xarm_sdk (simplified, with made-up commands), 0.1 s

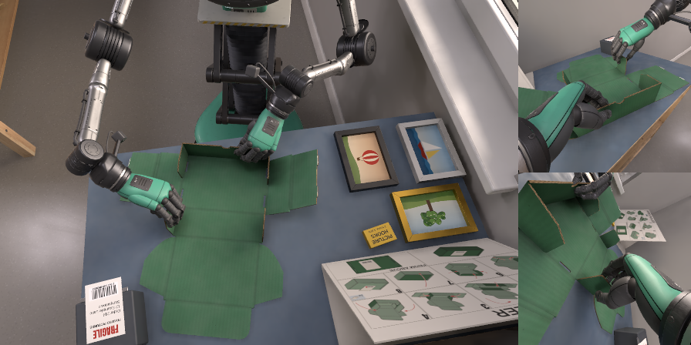R 679 -123 880, 38 16 -91, -4 99 16, 24, tips 15 27 125, 21 66 125, 4 67 125, -12 67 122, -28 69 109. L 493 33 878, 5 -52 -85, -99 11 -12, 0, tips 18 -45 122, 21 -57 126, 3 -55 124, -12 -53 121, -28 -52 109. Base. Camera 881 112 1626, -40 -3 -92, -8 100 0
right.set_servo_cartesian([678.6, -123.0, 879.6, 170.3, 22.2, 178.5])
right.set_gripper_position(215)
right.move_thumb(15.1, 27.4, 124.6)
right.move_index(20.7, 66.5, 125.4)
right.move_middle(3.9, 66.7, 125.0)
right.move_ring(-12.5, 67.1, 121.5)
right.move_little(-28.0, 69.1, 108.8)
left.set_servo_cartesian([492.5, 33.5, 877.6, -171.8, -30.7, -100.5])
left.set_gripper_position(0)
left.move_thumb(18.1, -45.3, 122.5)
left.move_index(21.4, -56.8, 125.6)
left.move_middle(3.1, -54.6, 124.4)
left.move_ring(-11.9, -52.8, 121.2)
left.move_little(-27.5, -51.9, 109.1)
base.move(0.0, 0.0, 0.0)

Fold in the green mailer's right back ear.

right.set_servo_cartesian([679.8, -122.9, 878.5, 170.1, 22.0, 178.4])
right.set_gripper_position(216)
right.move_thumb(15.0, 27.4, 124.6)
right.move_index(20.7, 65.5, 124.5)
right.move_middle(3.9, 66.9, 125.0)
right.move_ring(-12.5, 67.6, 121.5)
right.move_little(-27.9, 69.4, 108.8)
left.set_servo_cartesian([491.7, 33.1, 865.2, -173.4, -30.3, -99.5])
left.move_thumb(22.3, -82.9, 97.1)
left.move_index(19.1, -32.1, 113.3)
left.move_middle(4.8, -42.4, 118.7)
left.move_ring(-11.5, -49.0, 119.6)
left.move_little(-26.9, -52.0, 108.5)
base.move(0.0, 0.2, 0.0)
